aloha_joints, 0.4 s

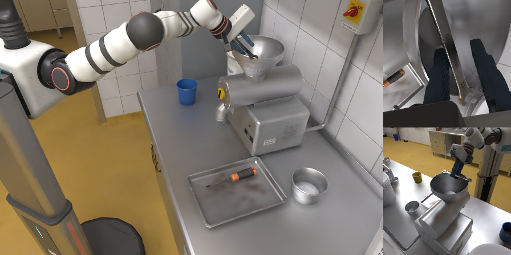R joints -15 126 99 78 -51 -14, 507 -512 1298, 48 -48 -73, 52 -51 68, 28. Torso joints 930. Camera -430 -805 1787, 67 35 -66, 46 -89 -1
[-0.259, 2.192, 1.726, 1.365, -0.883, -0.243, 0.29, 0.930]

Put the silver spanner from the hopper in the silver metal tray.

[-0.220, 2.037, 1.817, 0.996, -0.946, -0.075, 0.25, 0.930]
